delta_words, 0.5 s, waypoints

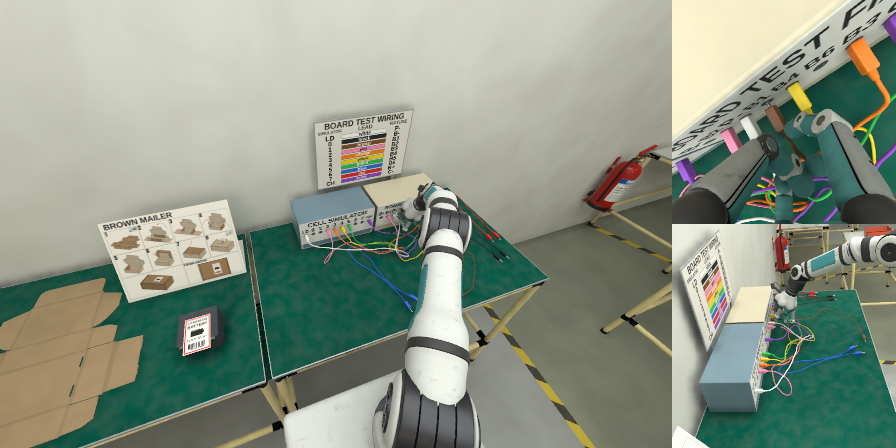R 308 797 897, -17 87 47, 29 50 -82, 39, tips 0 28 100, 10 1 141, 16 22 109, -16 22 108, -11 2 142. Base. Camera 1732, 0 68 73, 100 0 0

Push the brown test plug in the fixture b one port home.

R left 6 up 3 away 16 tipaway 0 open 1t500501500i489497494m500500500r500500500l509495495 B500500500
